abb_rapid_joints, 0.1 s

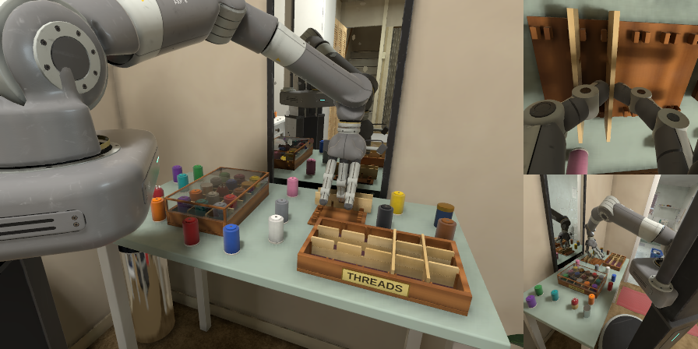R joints -55 70 -47 72 26 75 110, 631 304 50, -6 -9 -99, -60 -79 11, 0, tips 0 -13 176, 30 120 161, 0 11 178, -30 124 157. Torso joints 787. Base. Camera 222 -392 375, 23 92 -32, 97 -24 -1
MoveAbsJ [-55.2,69.8,-47.3,72.1,26.1,75.4,110.0], vmax, fine, tool0;
g_MoveTo 0.2;
Set_thumb [0.0,-12.7,176.0];
Set_index [30.3,120.1,161.0];
Set_middle [0.0,10.8,178.4];
Set_ring [-30.3,123.9,157.4];
Set_torso [786.9];
Set_base [0.0,0.0,0.0];

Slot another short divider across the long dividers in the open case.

MoveAbsJ [-55.4,68.7,-47.7,72.6,25.3,76.1,109.7], vmax, fine, tool0;
g_MoveTo 0.0;
Set_thumb [0.0,9.3,164.0];
Set_index [30.3,114.2,166.0];
Set_middle [0.0,-22.2,158.4];
Set_ring [-30.3,117.6,162.8];
